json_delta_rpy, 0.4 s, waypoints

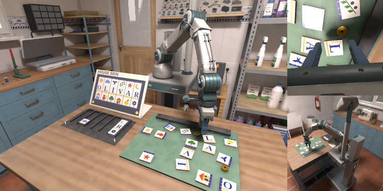R 503 373 75, 0 0 -100, -94 -33 0, 57. Base. Camera 1148 423 531, -79 -44 -43, -47 88 -3

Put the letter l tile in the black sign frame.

{"arm": {"position": {"x": -8.6, "y": 35.3, "z": -22.1}, "rotation": {"roll": 0.1, "pitch": 0.0, "yaw": 0.9}}, "base": {"forward": 0.2, "left": 0.0, "turn_left": 0.0}}
